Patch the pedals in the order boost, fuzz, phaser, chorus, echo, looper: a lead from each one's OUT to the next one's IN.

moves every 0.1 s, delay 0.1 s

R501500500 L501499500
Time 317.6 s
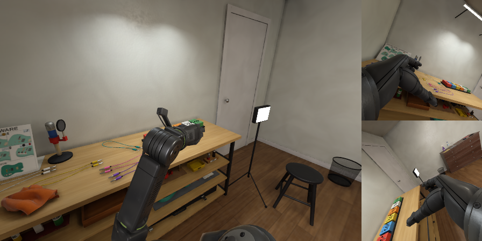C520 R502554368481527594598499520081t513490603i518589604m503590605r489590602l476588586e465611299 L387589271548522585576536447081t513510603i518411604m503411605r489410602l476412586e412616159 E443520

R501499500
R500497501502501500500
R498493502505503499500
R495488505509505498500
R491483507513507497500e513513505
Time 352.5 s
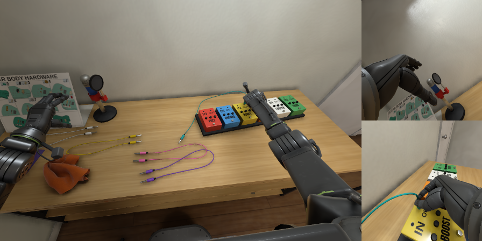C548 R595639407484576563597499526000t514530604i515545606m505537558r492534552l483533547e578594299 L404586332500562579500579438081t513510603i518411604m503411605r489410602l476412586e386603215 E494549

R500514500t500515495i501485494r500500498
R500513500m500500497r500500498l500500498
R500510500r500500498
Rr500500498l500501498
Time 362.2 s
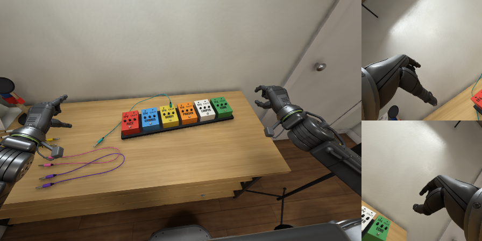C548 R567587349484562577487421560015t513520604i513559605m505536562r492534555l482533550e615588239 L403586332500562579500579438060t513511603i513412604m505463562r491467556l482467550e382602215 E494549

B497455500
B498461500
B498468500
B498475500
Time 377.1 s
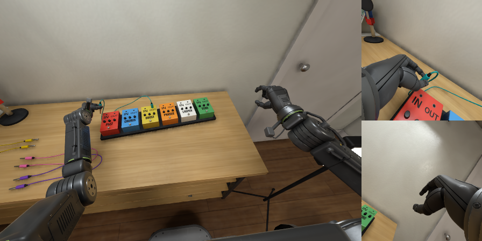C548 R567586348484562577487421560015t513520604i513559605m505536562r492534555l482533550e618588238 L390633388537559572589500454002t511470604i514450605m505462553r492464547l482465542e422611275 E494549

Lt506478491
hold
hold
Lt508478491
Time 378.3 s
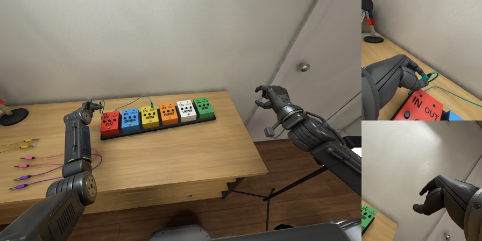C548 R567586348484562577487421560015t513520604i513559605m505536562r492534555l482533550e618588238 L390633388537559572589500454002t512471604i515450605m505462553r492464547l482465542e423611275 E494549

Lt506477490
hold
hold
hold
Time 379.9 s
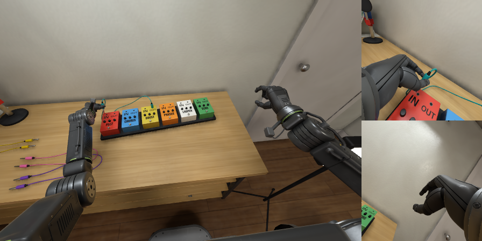C548 R567587348484562577487421560015t513520604i513559605m505536562r492534555l482533550e618588238 L393635390535559572589503454002t515471604i514450605m505462553r492464547l482465542e422611276 E494549

L504511499501500502500t500487496e504501501
L500510496t500488496i502513495
L499508495
Li502512496
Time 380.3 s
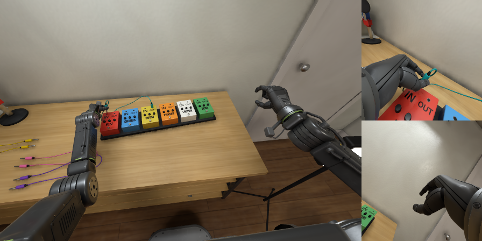C549 R567586348484562577487421560015t513520604i513559605m505536562r492534555l482533550e618588238 L395639390533560573589506454003t515471605i513450605m505462553r492464547l482465542e424611275 E494549

L499502497
L498500497t500488496i502511496
L497499495i502512496
L497498494t499489496
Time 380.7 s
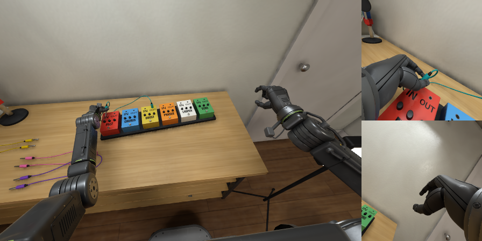C548 R567586348484562577487421560015t513520604i513559605m505536562r492534555l482533550e618588238 L395640390533560573589506454003t515471604i513450605m505462553r492464547l482465542e424611275 E494549

L497498493
L496499492
L496499492
L496500493
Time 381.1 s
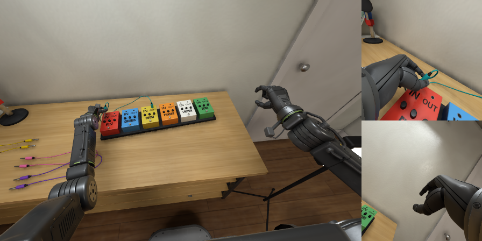C548 R567586348484561577487421560015t513520604i513559605m505536562r492534555l482533550e618588238 L394639388533560573589507454003t514471604i513450605m505462553r492464547l482465542e423613273 E494549

L497500494
hold
hold
hold
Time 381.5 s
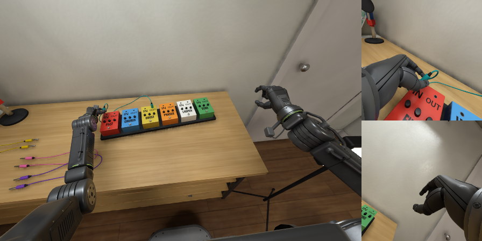C548 R567586348484562577487421560015t513520604i513559605m505536562r492534555l482533550e618588238 L393639386533560573589506454003t514471604i513450605m505462553r492464547l482465542e422614272 E494549

L499499499
hold
hold
hold
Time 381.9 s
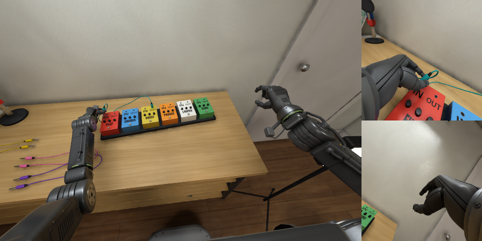C548 R567586348484562577487421560015t513520604i513559605m505536562r492534555l482533550e618588238 L393639386533560573589506454003t513471604i513450605m505462553r492464547l482465542e422614272 E494549

L500498499
L500496500
L503495506502500499500
L506494512504500499500
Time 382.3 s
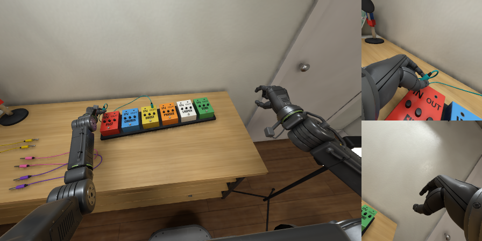C548 R567586348484562577487421560015t513520604i513559605m505536562r492534555l482533550e618588238 L393639386533560573589506454003t513471604i513450605m505462553r492464547l482465542e422614272 E494549

L508495517505500498500
L508497518506500498500
L505502511505500498500
L501506503
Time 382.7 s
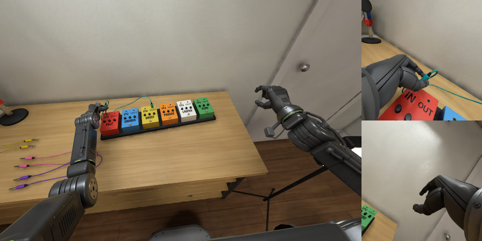C548 R567586348484562577487421560015t513520604i513559605m505536562r492534555l482533550e618588238 L395638391534556576589507455003t513471604i513450605m505462553r492464547l482465542e424611276 E494549

L499509496
L498507494
L498505495
L498502496
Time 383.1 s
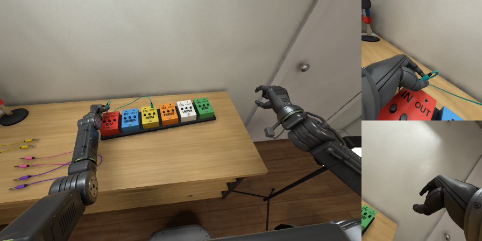C548 R567586348484561577487421560015t513520604i513559605m505536562r492534555l482533550e618588238 L395640392535553577589507455003t513471604i513450605m505462553r492464547l482465542e424611276 E494549

L498500496
L498499495t499489497
L497498494
L497498493
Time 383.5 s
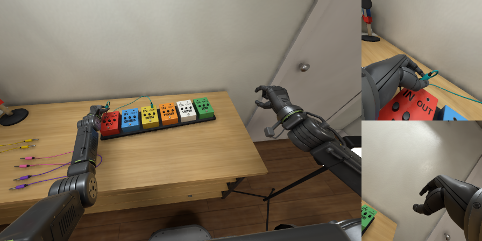C548 R567587348484562577487421560015t513520604i513559605m505536562r492534555l482533550e618588238 L395640391535553577589508455003t514471604i513450605m505462553r492464547l482465542e423611275 E494549

L496499492
L496499492
L496499492
L496499492
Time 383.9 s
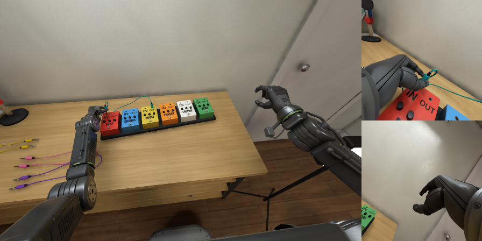C548 R567586348484561577487421560015t513520604i513559605m505536562r492534555l482533550e618588238 L394639389535553577589507455003t513472605i513450605m505462553r492464547l482465542e423613273 E494549

L496500493
L496500494
L498499496
L499499497
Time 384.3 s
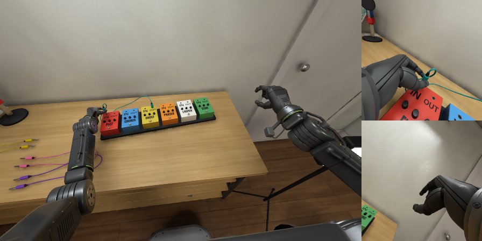C548 R567586348484562577487421560015t513520604i513559605m505536562r492534555l482533550e618588238 L393640387535553577589507455003t512472605i513450605m505462553r492464547l482465542e422614271 E494549

hold
hold
hold
hold
L499500499
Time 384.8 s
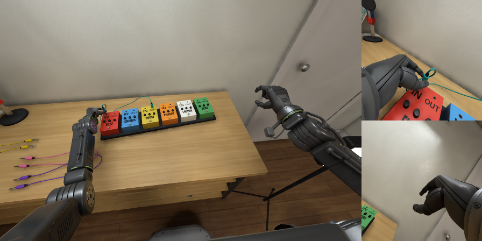C548 R567586348484562577487421560015t513520604i513559605m505536562r492534555l482533550e618588238 L393639386535553577589507455003t512472605i513450605m505462553r492464547l482465542e422614271 E494549

L499502499t502480492i504518492m500500501l500501501
L500504499t504471486i506527485
L500506499t503470485i503528484
L499507499t503470485
